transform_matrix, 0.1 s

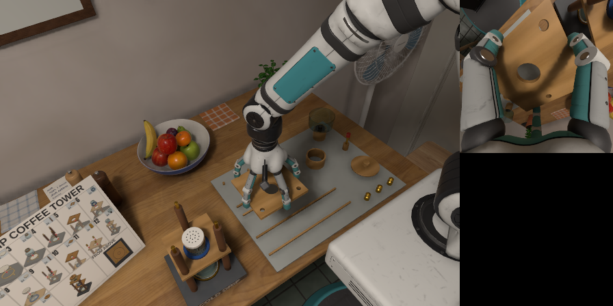R 417 177 276, 0 -1 -100, 100 0 0, 151, tips 0 -88 147, 79 -26 148, 48 66 148, -47 66 148, -79 -26 147. Base. Camera -6 464 949, 62 -29 -73, -51 -85 -10
matrix: 0.000 1.000 0.005 0.417 1.000 0.000 -0.005 0.177 -0.005 0.005 -1.000 0.276; gripper: 0.151; thumb: 0.000 -0.088 0.147; index: 0.079 -0.026 0.148; middle: 0.048 0.066 0.148; ring: -0.047 0.066 0.148; little: -0.079 -0.026 0.147
base: 0.000 0.000 0.000

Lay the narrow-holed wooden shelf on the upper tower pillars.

matrix: -0.001 1.000 0.001 0.422 1.000 0.001 0.000 0.219 0.000 0.001 -1.000 0.313; gripper: 0.136; thumb: 0.000 -0.071 0.151; index: 0.057 -0.021 0.152; middle: 0.046 0.050 0.151; ring: -0.045 0.051 0.150; little: -0.056 -0.023 0.151
